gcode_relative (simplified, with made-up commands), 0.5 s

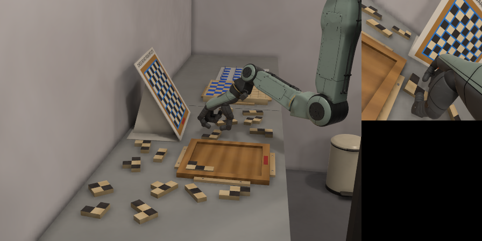R 527 -26 34, 4 1 -100, 92 38 4, 19, tips 23 29 129, 23 83 130, 8 52 89, -13 48 80. Base. Camera -424 1293 660, 61 -71 -34, -76 -65 0

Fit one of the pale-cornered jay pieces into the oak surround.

G91 G1 X0.0 Y0.0 Z0.0 A0.0 B0.0 C0.0 S19.6
M100 (base) -0.5 0.0 0.0
